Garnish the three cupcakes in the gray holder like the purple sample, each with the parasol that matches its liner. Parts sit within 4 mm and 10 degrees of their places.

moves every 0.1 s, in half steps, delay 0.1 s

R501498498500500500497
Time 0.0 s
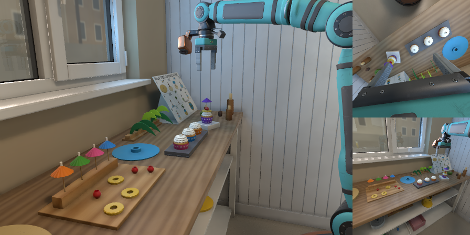C513 R538514543500600500441500419110

R493504484500494500500
R482518461500484500496
R468534430500472500500
R457546407500462500495
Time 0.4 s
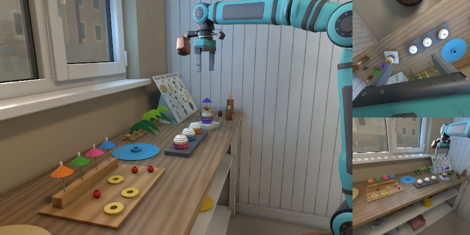C513 R536516540500600500445500416103

R451552397500456500500
R449556393500452500496
R448554394499452502500
R450554395499452502495
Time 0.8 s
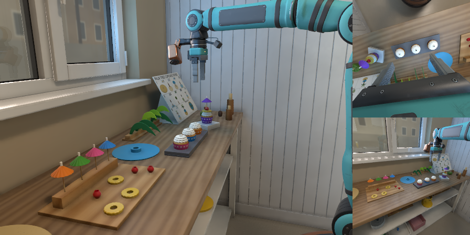C513 R526526520501600500473501404094

R450552398499452502500
R454550400499452502496
R454548403499454502500
R455548406499454502496
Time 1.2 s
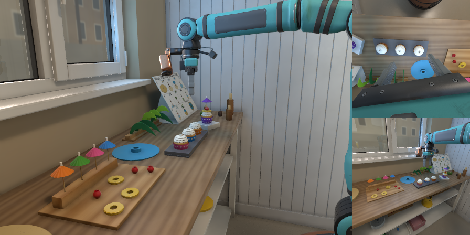C513 R519535505500600501498501400085

R454548408499452502500
R456546409499452502495
R456544411499452502500
R459544415498454499496
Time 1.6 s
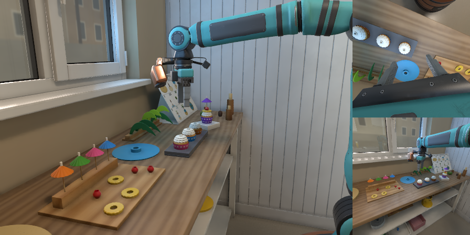C513 R510543489500600501527501404076

R460544416498454499500
R461542419500454500495
R463540420499452502500
R463538423499452502496
